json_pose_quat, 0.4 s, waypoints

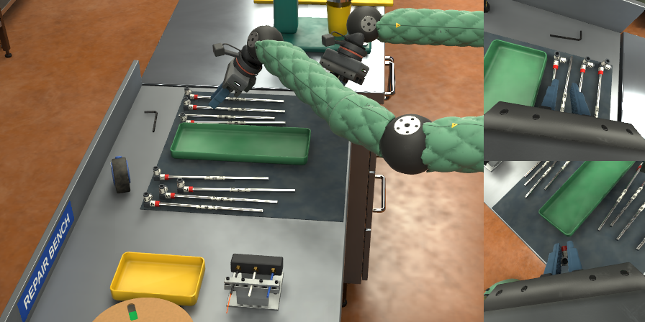R 885 454 966, -7 64 -76, 99 11 0, 13. L 1101 633 944, 43 46 -77, 72 -69 -1, 24. Camera -307 1536 1990, 66 -46 -60, -60 -80 -5
{"right": {"position": [0.885, 0.454, 0.966], "rotation": [0.258, -0.626, -0.699, -0.230], "gripper": 0.013}, "left": {"position": [1.101, 0.633, 0.944], "rotation": [0.134, -0.866, -0.369, -0.308], "gripper": 0.024}}

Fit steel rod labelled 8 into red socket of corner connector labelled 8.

{"right": {"position": [0.861, 0.437, 0.977], "rotation": [0.288, -0.518, -0.783, -0.190], "gripper": 0.000}, "left": {"position": [1.111, 0.627, 0.939], "rotation": [0.135, -0.865, -0.369, -0.311]}}
